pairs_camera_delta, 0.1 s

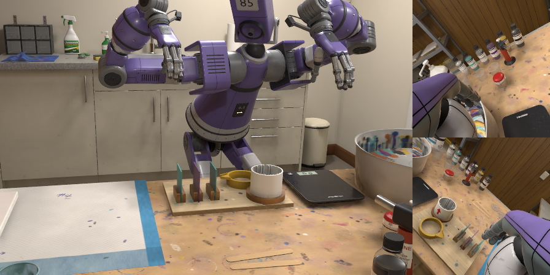R -104 -192 1303, -2 96 28, 44 26 -86, 96, tips 15 -12 123, 21 106 124, 4 106 125, -13 107 122. L 338 -156 1235, -2 96 28, -44 -26 86, 96, tips 15 12 123, 21 -106 124, 4 -106 125, -13 -107 122. Base. Camera 1250, 2 -96 -28

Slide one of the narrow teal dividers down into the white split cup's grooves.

R: position x=-1 y=+0 z=+0 rotation rx=+0.0 ry=+0.0 rz=-0.1 | L: position x=-1 y=+0 z=+0 rotation rx=+0.0 ry=+0.0 rz=-0.1 | base forward=+7 left=-30 turn_left=-5.7
